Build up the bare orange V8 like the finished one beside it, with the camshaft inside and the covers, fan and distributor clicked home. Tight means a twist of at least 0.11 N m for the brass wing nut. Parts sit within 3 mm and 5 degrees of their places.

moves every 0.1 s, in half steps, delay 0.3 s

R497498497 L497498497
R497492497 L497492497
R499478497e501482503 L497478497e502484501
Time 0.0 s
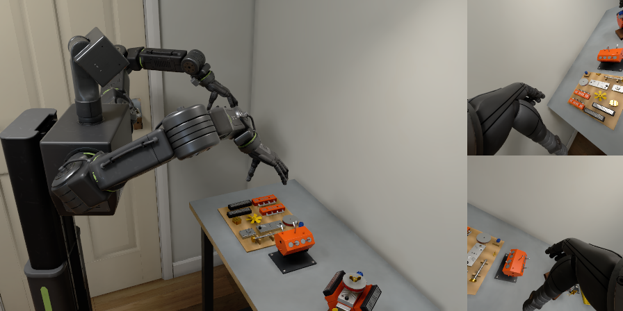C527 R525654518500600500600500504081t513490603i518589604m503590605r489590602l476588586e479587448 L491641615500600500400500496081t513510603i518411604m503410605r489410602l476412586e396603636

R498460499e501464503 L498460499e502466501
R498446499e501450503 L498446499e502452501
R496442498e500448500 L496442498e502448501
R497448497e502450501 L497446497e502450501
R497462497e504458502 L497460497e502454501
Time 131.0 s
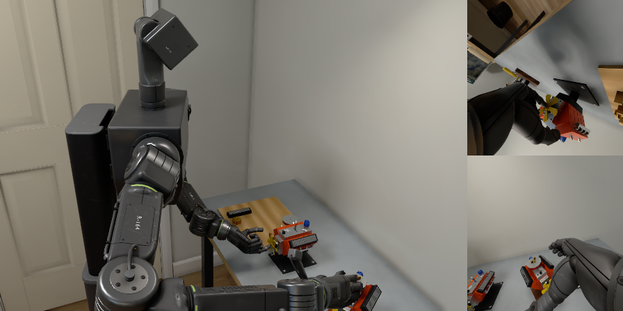C527 R553665429499558581600499502081t512479597i517601598m503601598r489601596l477596579e458627379 L527710522592500539465455582030t512490604i512431606m505464562r492466556l482467550e447686589

L459500484
L474500490
hold
hold
hold
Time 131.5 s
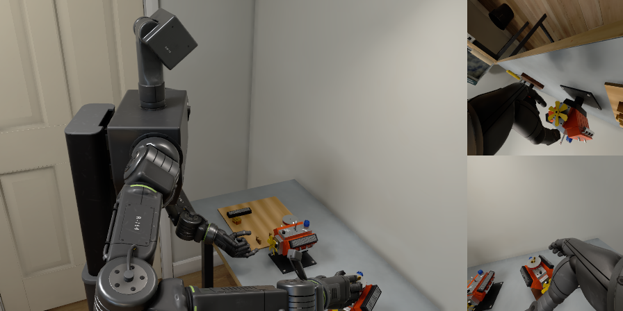C527 R552665429499558581600499502081t512479597i517601598m503601598r489601596l477596579e458627379 L517710517592500540464455582030t512490604i512431605m505464562r492466556l482467550e441686585

hold
Lt500502500i501497500m500500503
Lt500508501i503490501m499496519
Lt500515500i505487500m499480535
Lt500518499i505484499m500454538
Li505489498m501455524
Lm501464508
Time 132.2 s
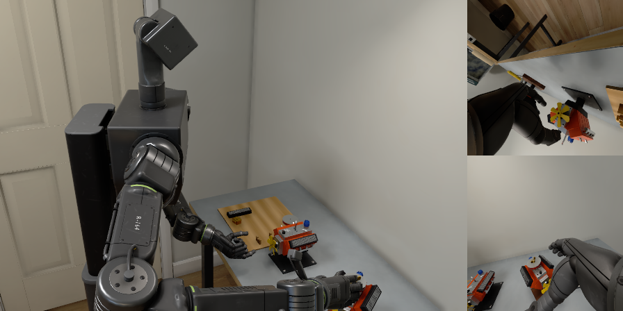C527 R553665429499558581600499502081t512479597i517601598m503601598r489601596l477596579e458627379 L515710516592500540464455582032t512491605i513429605m505464564r492466556l482467550e440686585

hold
hold
hold
L497498512496500509500t500493501i500501500m500503500
L497498523492500518500t500488501i500507500m500509500e502492525
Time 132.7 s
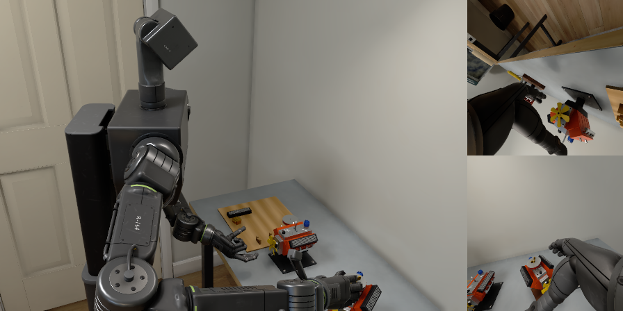C527 R553665429499558581600499502081t512479597i517601598m503601598r489601596l477596579e458627379 L515710516592500540464455582081t512510603i520414605m505412606r492466556l482467550e440686585

L497498540485500533500t500485501i500510500m500512500e504484545
L498496554480500546500t500487500m500512500e511476560
L497494565476500555500t500488500i500508499m500512500e518468572
L498494569473500560500t500493500i500510500m500512500
L498494569473500560500t500493500i500511500m500511500
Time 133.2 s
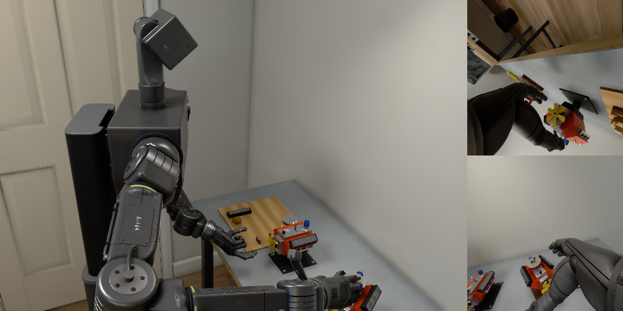C527 R553665429499558581600499502081t512479597i517601598m503601598r489601596l477596579e458627379 L515710520591510540469455584067t512499605i520421606m505419605r492466556l482467550e440685589

L498494569472498562500t500494500i501500500m500501500
L498496569472496562500t500499500i500501500m500501500
L499496572470494561500i500502500m500501500
L501496571470490561500t500497499i500507499m500505499r500500499l500500499
L501498572470486561500t500499500i500503500m500503500r499500500l499500500
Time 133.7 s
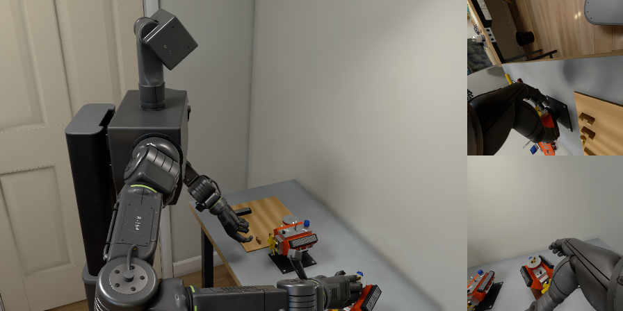C527 R553665429499558581600499502081t512479597i517601598m503601598r489601596l477596579e458628379 L514711534576555533487463592040t512486605i520434606m505434605r492466556l482467550e446676607

L502498573469484559500t500495500i500501500m500502500l500500499
L502500573468482558500t500501500m500500501l500500501
L503500578468478558500t500501500
L502500584467476555500r501500500
L500500598472472544500
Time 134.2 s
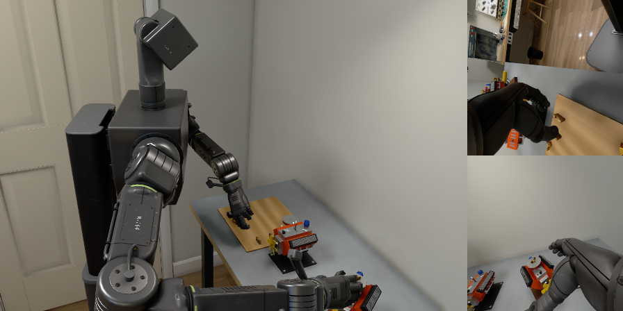C527 R553665429499558581600499502081t512479597i517601598m503601598r489601596l477596579e458628379 L513711549541589521494480598035t513484604i520437605m505437605r491466555l482467550e456657624

L497502615477468531500m500500499
L495504620486466516500
L492508617494466508500
L493516593499472502500
L494524567500480500500
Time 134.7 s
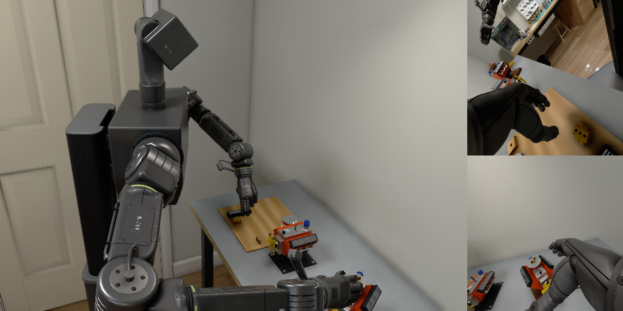C527 R553665429499558581600499502081t512479597i517601598m503601598r489601596l477596579e458628379 L512712568503600503480498598036t512485604i520437605m505437606r492466555l482467551e458637633

L494532537
L495534515
L497524503
hold
hold
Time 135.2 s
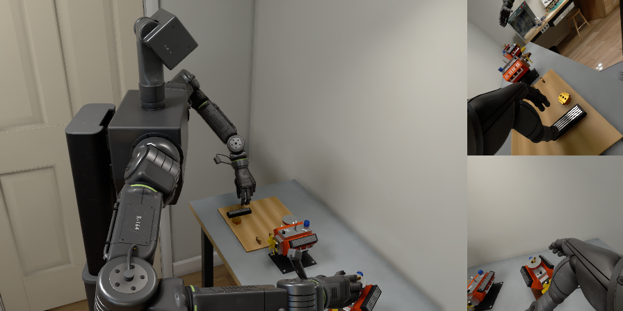C527 R553665429499558581600499502081t512479597i517601598m503601598r489601596l477596579e458628379 L511716587500600500462500593036t512485604i520437605m505437605r492466555l482467551e455624636

L498500499
hold
hold
hold
hold
L498498499
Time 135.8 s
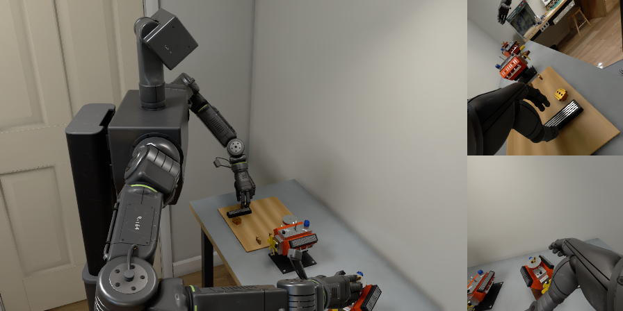C527 R553665429499558581600499502081t512479597i517601598m503601598r489601596l477596579e458628379 L511719587500600500462500593036t512485604i520437605m505437605r492466555l482467551e455627636

hold
hold
L498500499
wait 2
L500516500500498500500
L501532498
L501544498
L500542500i500501500
L500530500t500495500i500503500m500502500l500500499
L499516502t500498500
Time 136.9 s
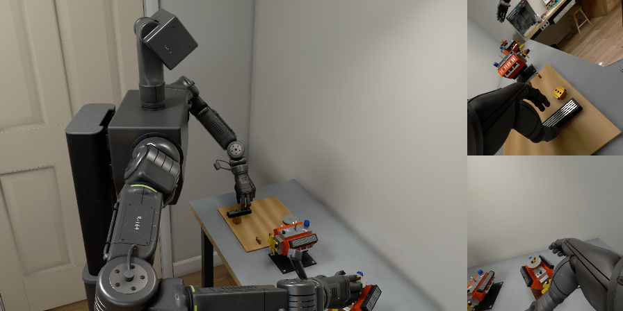C527 R553665429499558581600499502081t512479597i517601598m503601598r489601596l477596579e458628379 L511723587500600500461500592036t512485604i520437605m505437605r492466555l482467551e455630635

L498506499t500498500m500501500
Lt501494499i500504499m500503499r500500499l500500499
Lt500497500i500502500m500503500r499500500l501500500
Lt500497500i500502500m500501500
L499500502t500501501m500500501r500500501l500500501
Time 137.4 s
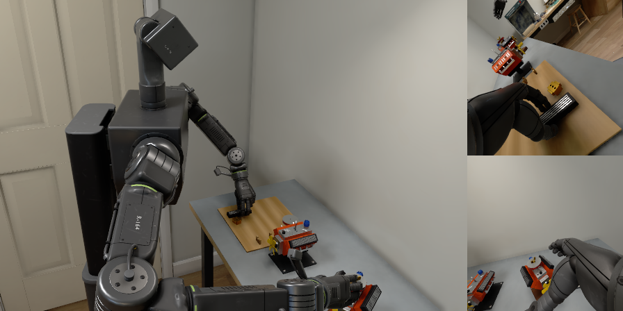C527 R553665429499558581600499502081t512479597i517601598m503601598r489601596l477596579e458628379 L512728587500600500461500592031t513482604i520439605m505438605r492466555l482467550e455636634

Lt500497500i500504500m500504500
Lm500504500
Lt500496500i500504500m500505500
Lt500499500i500501500m500499500
Lt500494498i499503499m500501499r500500499l500500499
Lt501489497i499505499m500503499r500500497l501500498
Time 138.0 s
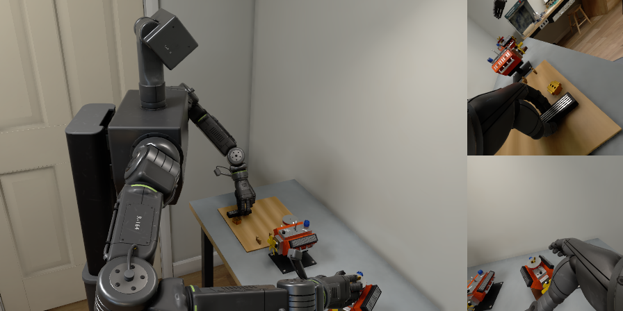C527 R553665429499558581600499502081t512479597i517601598m503601598r489601596l477596579e458628379 L512728587500600500461500592022t513478604i520444605m505443605r492466556l482467550e455636634

L498496499t501488496i499506498m500505498
L498482499t501489497l501500498
L498466499i499507498m500505498r500500498l501500498
L497454501m500505499r500500498
L498454499r500500498l500500498
